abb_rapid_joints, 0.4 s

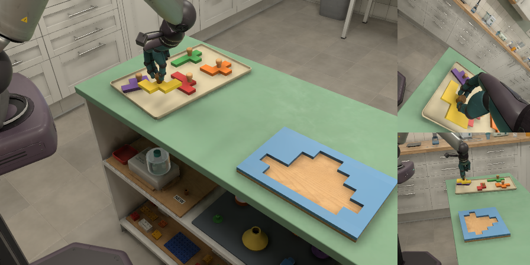R joints 17 44 23 99 29 48 -118, 484 118 107, 0 0 -100, -13 99 0, 14, tips 15 32 124, 24 60 125, 6 62 125, -10 43 56, -22 42 51. Torso joints 728. Base. Camera 88 -777 676, 39 67 -63, 85 -53 -4
MoveAbsJ [16.5,43.7,23.1,99.5,28.9,47.5,-117.8], vmax, fine, tool0;
g_MoveTo 14.4;
Set_thumb [14.7,31.5,124.2];
Set_index [24.3,59.5,125.4];
Set_middle [6.2,62.4,125.2];
Set_ring [-10.4,43.3,55.7];
Set_little [-22.0,42.1,50.9];
Set_torso [728.4];
Set_base [0.0,0.0,0.0];

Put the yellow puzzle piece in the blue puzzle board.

MoveAbsJ [25.6,40.7,21.0,103.7,39.4,37.4,-111.5], vmax, fine, tool0;
g_MoveTo 0.5;
Set_thumb [15.5,41.2,121.4];
Set_index [23.4,55.3,124.1];
Set_middle [6.0,57.2,123.4];
Set_ring [-10.2,42.8,55.8];
Set_little [-21.7,42.0,50.9];
